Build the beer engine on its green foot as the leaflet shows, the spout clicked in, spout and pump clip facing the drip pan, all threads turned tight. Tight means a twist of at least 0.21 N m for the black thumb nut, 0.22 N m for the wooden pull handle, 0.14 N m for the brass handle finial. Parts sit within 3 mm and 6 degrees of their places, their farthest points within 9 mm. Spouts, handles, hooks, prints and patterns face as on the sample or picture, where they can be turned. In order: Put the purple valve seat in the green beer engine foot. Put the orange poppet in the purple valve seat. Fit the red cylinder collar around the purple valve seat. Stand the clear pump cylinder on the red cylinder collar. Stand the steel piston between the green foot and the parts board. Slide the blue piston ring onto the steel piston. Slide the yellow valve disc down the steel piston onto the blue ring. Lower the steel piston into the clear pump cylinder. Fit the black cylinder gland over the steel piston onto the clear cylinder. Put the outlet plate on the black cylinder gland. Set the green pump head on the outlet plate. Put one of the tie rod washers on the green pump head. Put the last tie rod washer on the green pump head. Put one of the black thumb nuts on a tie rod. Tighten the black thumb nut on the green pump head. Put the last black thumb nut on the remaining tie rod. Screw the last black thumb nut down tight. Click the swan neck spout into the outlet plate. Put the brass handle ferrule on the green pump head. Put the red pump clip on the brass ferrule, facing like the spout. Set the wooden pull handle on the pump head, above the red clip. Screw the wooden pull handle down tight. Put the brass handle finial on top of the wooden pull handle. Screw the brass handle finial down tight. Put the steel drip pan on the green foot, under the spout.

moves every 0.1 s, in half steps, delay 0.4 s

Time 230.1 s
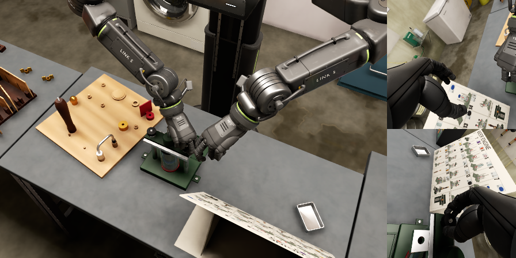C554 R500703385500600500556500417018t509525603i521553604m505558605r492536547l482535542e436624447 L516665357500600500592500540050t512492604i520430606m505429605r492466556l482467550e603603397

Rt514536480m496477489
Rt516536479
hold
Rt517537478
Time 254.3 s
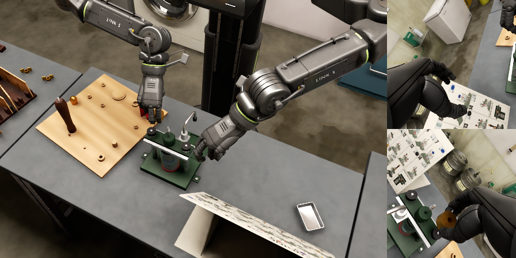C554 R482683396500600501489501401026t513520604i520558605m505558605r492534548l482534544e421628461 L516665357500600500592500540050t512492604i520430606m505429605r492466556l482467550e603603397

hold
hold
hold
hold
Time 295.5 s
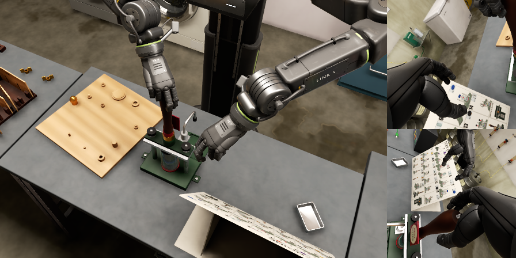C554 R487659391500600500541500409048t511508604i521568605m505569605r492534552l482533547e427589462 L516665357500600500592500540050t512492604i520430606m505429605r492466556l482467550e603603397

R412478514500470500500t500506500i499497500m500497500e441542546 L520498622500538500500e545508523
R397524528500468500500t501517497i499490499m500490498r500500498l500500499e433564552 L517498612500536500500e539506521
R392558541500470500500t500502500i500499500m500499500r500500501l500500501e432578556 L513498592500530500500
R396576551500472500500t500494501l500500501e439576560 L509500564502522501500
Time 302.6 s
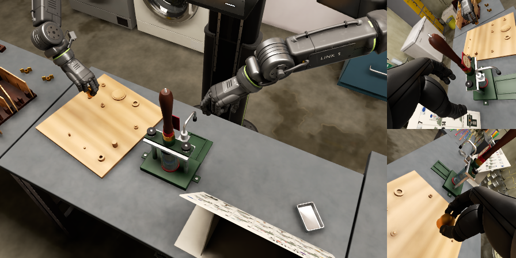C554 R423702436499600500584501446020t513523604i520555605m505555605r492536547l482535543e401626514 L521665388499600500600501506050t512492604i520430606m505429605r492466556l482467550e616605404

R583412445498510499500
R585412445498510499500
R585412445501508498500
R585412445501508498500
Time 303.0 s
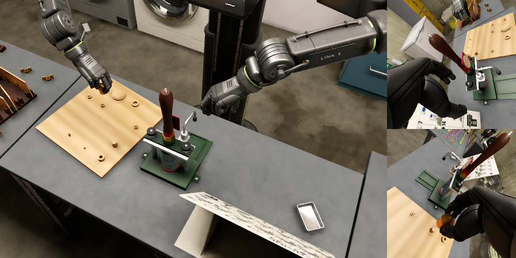C554 R437687426500600501582501442020t513523604i520555605m505555605r492536547l482535543e400621507 L521665388499600500600501506050t512492604i520430606m505429605r492466556l482467550e616605404

R583412443500510500500
R583412443498510499500e533444424
R583412443498510499500e538440426
R585412445498508499500e544442428
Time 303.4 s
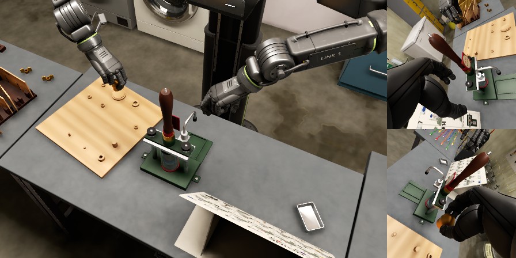C554 R452672416500600500578500438020t513523604i520555605m505555605r492536547l482535543e402614497 L521665388499600500600501506050t512492604i520430606m505429605r492466556l482467550e616605404

R585412445498508499500e550444430
R585412445498508499500e556448430
R582424446500510500500e559452435
R577440449500510500500e560462437
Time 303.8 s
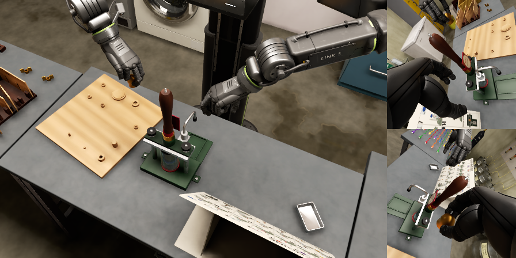C554 R466657406500600500574500433020t513523604i520555605m505555605r492536547l482535543e407604484 L521665387499600500600501506050t512492604i520430606m505429605r492466556l482467550e616605404

R561474461e550478449
R542504474498504499500e532494464
R521514488
hold
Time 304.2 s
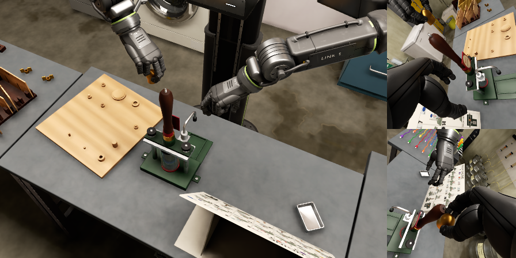C554 R482642395500600501570501429020t513523604i520555605m505555605r492536547l482535543e420593469 L522665387499600500600501506050t512492604i520430606m505429605r492466556l482467550e616605404

hold
hold
hold
hold
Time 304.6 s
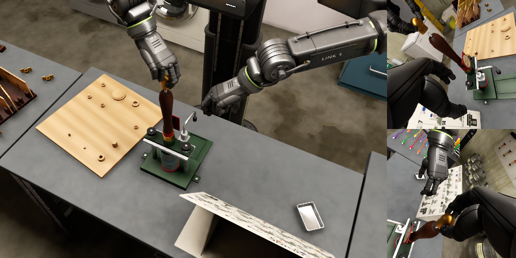C554 R488642391500600500569500428020t513523604i520555605m505555605r492536547l482535543e424592464 L522665387499600500600501506050t512492604i520430606m505429605r492466556l482467550e616605404

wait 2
R498500506
hold
R498498506
hold
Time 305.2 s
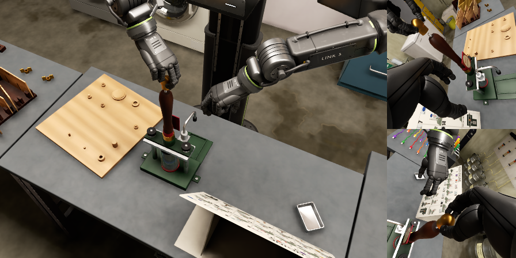C554 R488643391500600500569500428020t513523604i520555605m505555605r492536547l482535543e424592464 L522665387499600500600501506050t512492604i520430606m505429605r492466556l482467550e616605404

Rt500517495m500492498
hold
hold
R497500503
R497502503
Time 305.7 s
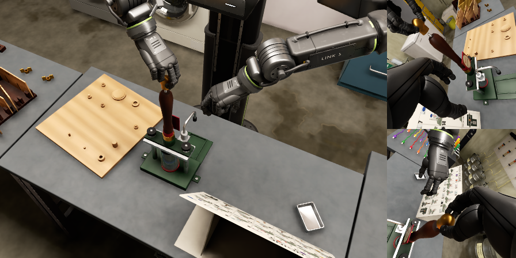C554 R487643391500600500569500428020t513523604i520555605m505555605r492536547l482535543e423592465 L522665387499600500600501506050t512492604i520430606m505429605r492466556l482467550e616605404

R497506503
R499508504
R499508504
R499508504m500491496
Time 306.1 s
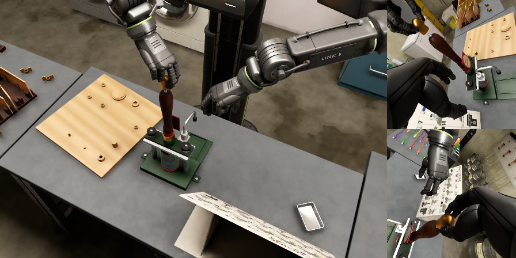C554 R487643391500600500569500428020t512523604i520555605m505555606r492536547l482535543e423592465 L522665387499600500600501506050t512492604i520430606m505429605r492466556l482467550e616605404

R501510504
R501512504
hold
R499504502
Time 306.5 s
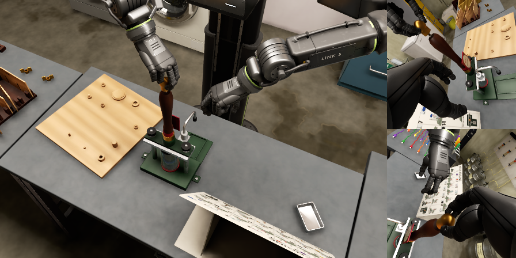C554 R487644391500600500569500428020t512523604i520555605m505555606r492536547l482535543e423593465 L522665387499600500600501506050t512492604i520430606m505429605r492466556l482467550e616605404

hold
hold
hold
hold
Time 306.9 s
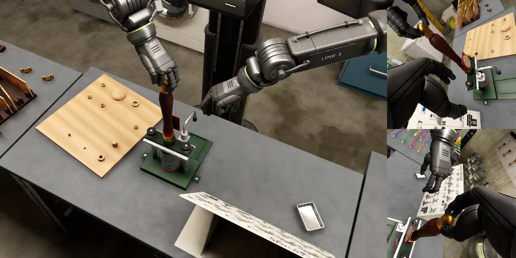C554 R487646391500600500569500428020t512523604i520555605m505555605r492536547l482535543e423593464 L522665387499600500600501506050t512492604i520430606m505429605r492466556l482467550e616605404

R499500504500542500500
R501500504500584500500t502517495e543412511
R501500504500616500500
R501500504500624500500
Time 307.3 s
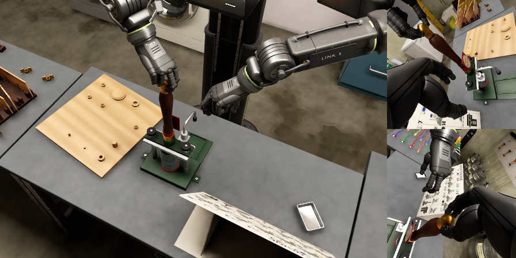C554 R487646391500600500569500428020t512523604i520555605m505555605r492536547l482535543e423594464 L522665388499600500600501506050t512492604i520430606m505429605r492466556l482467550e616605404

R499500502498626499500
R499500504497620501500t503512496i499494498m499493497e575472463
R499500504497586501500t501504499i500498499m500497499
R499500504497546501500t500499500i500501500m500501500
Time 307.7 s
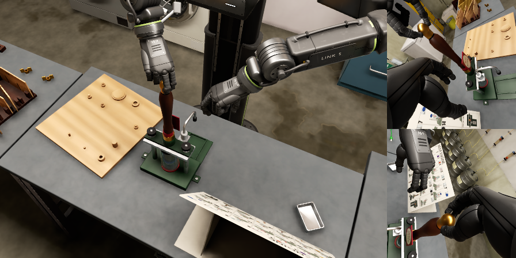C554 R487646391500600501519501402020t512523604i520555605m506556605r492536547l482535543e432578465 L522665388499600500600501506050t512492604i520430606m505429605r492466556l482467550e616605404

Ri500501500m500501500
Rt500499500i500502500m500502500
Rt500498500i500503500m500502500
Rt500494500i500506500m500505500r500499501l500500501
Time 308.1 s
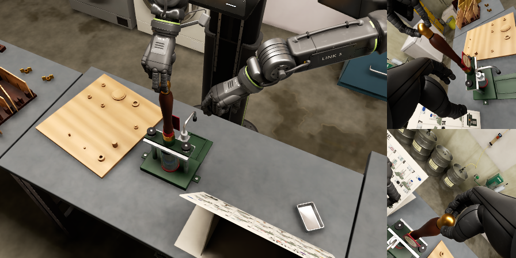C554 R487646391500600500467500406021t512522604i520556605m505556605r492536547l482535543e441574462 L522665387499600500600501506050t512492604i520430606m505429605r492466556l482467550e616605404

Rt501489500i500511500m500510500r500499504l501498502
Ri500509500m500509500r500499503l501499504
Rl500499503
Rr500498503
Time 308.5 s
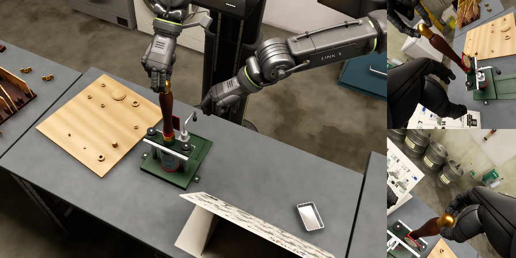C554 R487646391500600500464500407028t511519604i520560605m505560605r492536548l482535543e442574461 L522665388499600500600501506050t512492604i520430606m505429605r492466556l482467550e616605404

Rl500500501
R501498503r500499503l500500501
R513498504l501500501
R523498507l500500501
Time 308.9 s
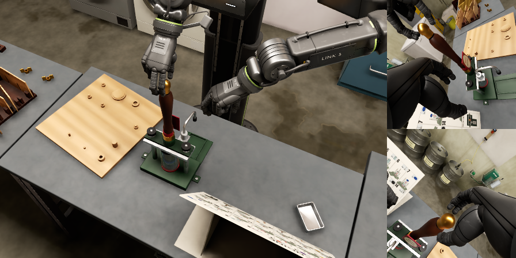C554 R487646391500600500464500407046t512510604i520568605m505568605r492534551l482533546e442574461 L522665387499600500600501506050t512492604i520430606m505429605r492466556l482467550e616605404

R506498521r500501501l500500501
R479498533l500500501
R465498545r500501501l500500501
R468500548l501500501
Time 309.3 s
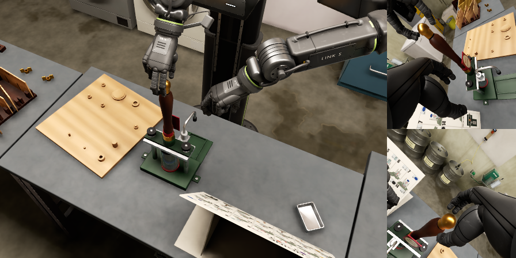C554 R488646391500600500464500407046t512510604i520569605m505569605r492533554l482533548e443574460 L522665387499600500600501506050t512492604i520430606m505429605r492466556l482467550e616605404

R489500547
R511500543i498493500l500500501
R535498530i499491501l500500501
R550498514i500489501
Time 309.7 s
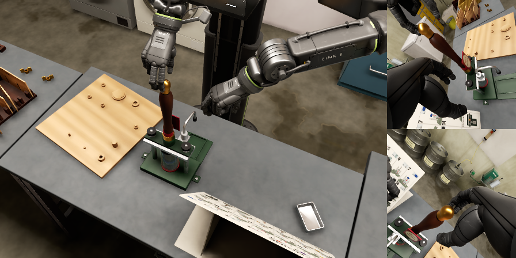C554 R486646396500600499464499407049t512510604i521574605m505569605r492534555l482533549e440573463 L522665387499600500600501506050t512492604i520430606m505429605r492466556l482467550e616605404

R557498493i502490500
R555500473i504496500
R535502463i502502500
R518502455i501504500m504506501
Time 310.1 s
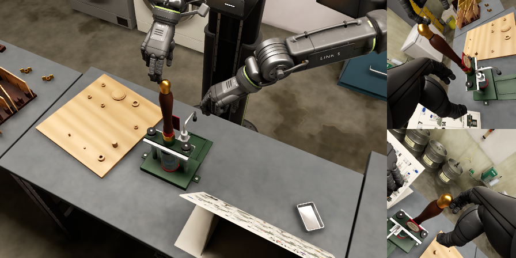C554 R486646402500600499463499407048t512510604i516571605m505569605r492534555l482533550e439572466 L521665388499600500600501506050t512492604i520430606m505429605r492466556l482467550e616605404

R493506456i500504500m504513502
R470506463m503518503e485510500
R450506486m502519502e472506514
R436504509m502518502e462500526
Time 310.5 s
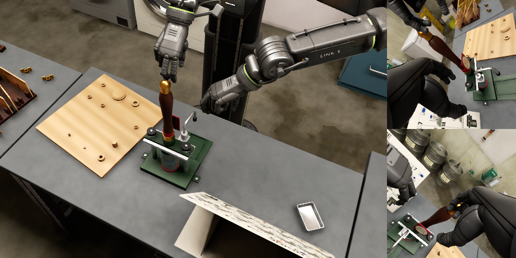C554 R494646400499600499462499407039t512510604i520565605m503556603r492534555l482533550e445572461 L521665389499600500600501506050t512492604i520430606m505429605r492466556l482467550e615605404

R441502534m500512501
R463496545m498499500
R496496545m497493500
R519498538m498492500
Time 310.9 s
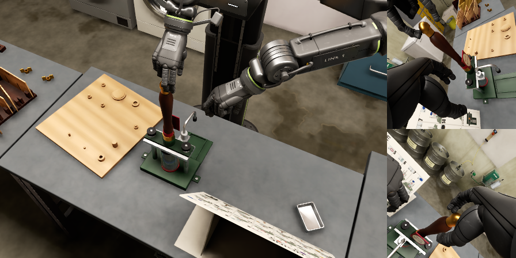C554 R491646394499600500464500407048t512510604i520568605m508572605r492534555l482533550e444574460 L523666387499600500600501506050t512492604i520430606m505429605r492466556l482467550e616605404

R536500524i500497500m499495500
R548500509
R555500492
R554500475i504500500 L504500501
